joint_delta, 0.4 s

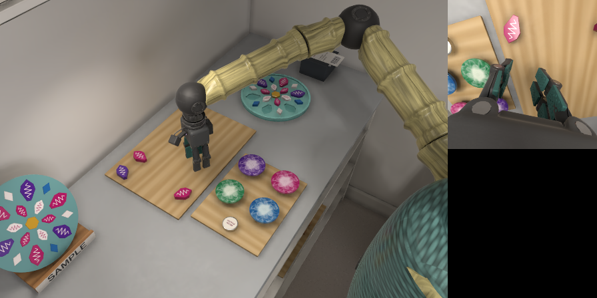R joints 109 27 69 99 106 77 0, 738 -13 900, -1 0 -100, 92 -39 -1, 47. Torso joints 541. Base. Camera 142 542 1823, 45 -51 -74, -75 -66 0

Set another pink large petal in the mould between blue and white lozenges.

R482433506485492481573500 B500500500
